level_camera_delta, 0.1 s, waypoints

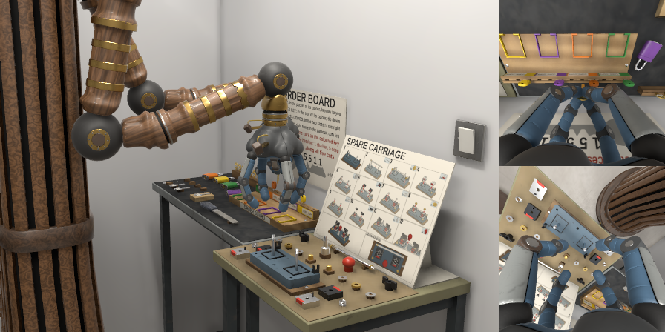R 59 414 1432, 0 100 0, -38 0 92, 78, tips 0 -49 179, 49 0 179, 0 48 179, -48 0 179. L 95 467 1968, 2 100 1, -95 2 30, 3, tips 0 12 177, 10 1 178, -1 -10 178, -12 0 177. Base. Camera 598, 0 23 97, 100 0 0

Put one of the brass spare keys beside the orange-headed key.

R500500500500500500501t500500500i500500500m500500500r500500500 L498530498503500497497t500488492i480498487m503519488r519501488 B500500500
